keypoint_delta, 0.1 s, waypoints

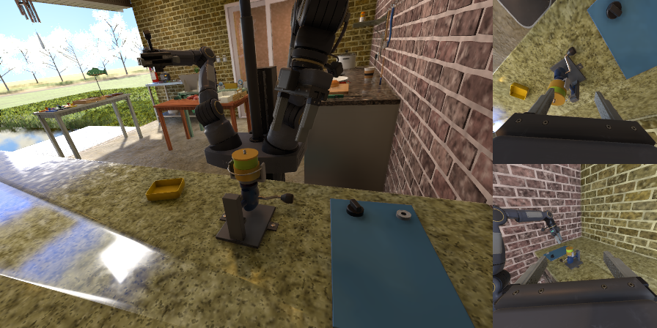R -308 -7 880, 47 9 -88, -88 -4 -48, 110. L 71 158 456, -33 93 -14, 45 3 -89, 78. Base. Camera 385, -5 45 89, 99 11 0

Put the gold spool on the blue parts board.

R500500500 L456503512486494495490494497 B501501499
